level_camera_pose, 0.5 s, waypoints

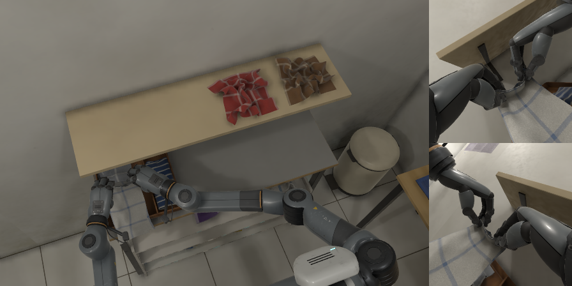R -244 1331 584, -63 70 35, -61 -72 33, 0, tips 15 39 125, 24 51 125, 6 52 126, -13 48 121. L -315 1336 559, -1 69 72, 2 72 -69, 0, tips 17 -41 122, 24 -56 124, 6 -56 124, -13 -51 121. Base. Camera 1501, 2 88 48, 100 -3 0
R439833396437570535439428533000t500500500i500500500m500500500r500500500 L421834390499569572502572431000t500500500i500500500m500500500r500500500 B500500500

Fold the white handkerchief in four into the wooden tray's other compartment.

R439834397438570534438429534000t504524491i499486494m500491495r500501500 L421835391499569572502572431000t501494498i500504498m500502499 B616500500
